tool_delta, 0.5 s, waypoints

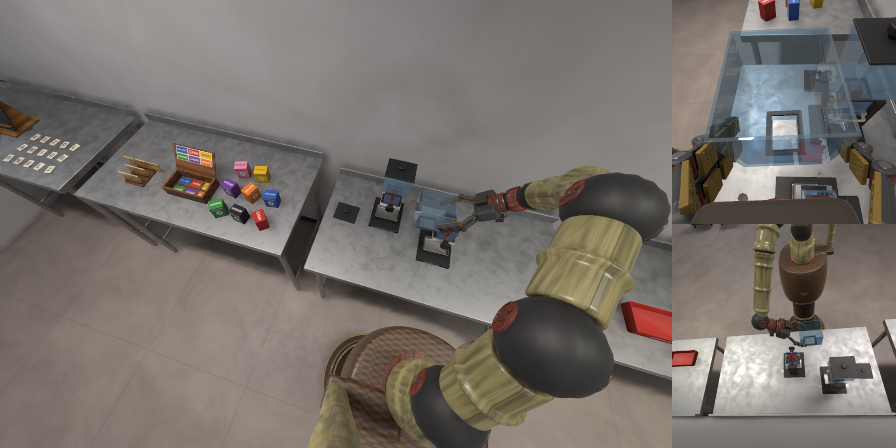R 397 796 481, -69 70 17, 24 0 97, 103. Base. Camera 1926, 0 87 49, 100 0 0

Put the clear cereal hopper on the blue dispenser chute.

R400546435496500504494 B500500500
